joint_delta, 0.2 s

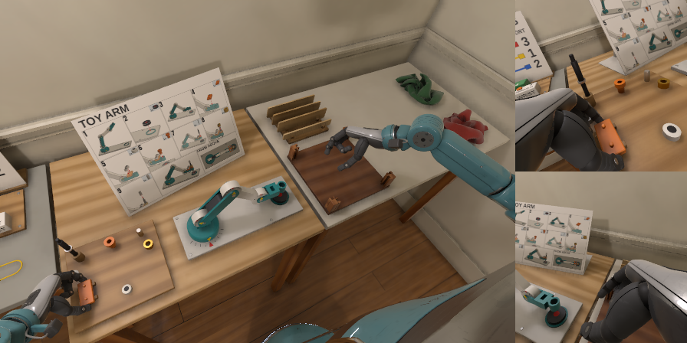R joints 19 45 -19 108 57 -54 37, 489 -218 185, 0 57 -82, 100 -1 0, 29, tips 15 16 124, 15 77 125, 7 44 74. L joints 35 50 -39 39 118 -46 -45, 491 480 30, 0 -43 -90, -100 1 0, 35, tips 15 -11 125, 15 -79 126, 6 -44 73. Torso joints 381. Base. Camera 181 235 771, 49 -33 -81, -47 -88 7

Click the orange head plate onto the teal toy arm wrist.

R500500500501500500500500t500500500i500500500m500500500 L493515498530497506522484t501484498i501515497m500500497 B500500500
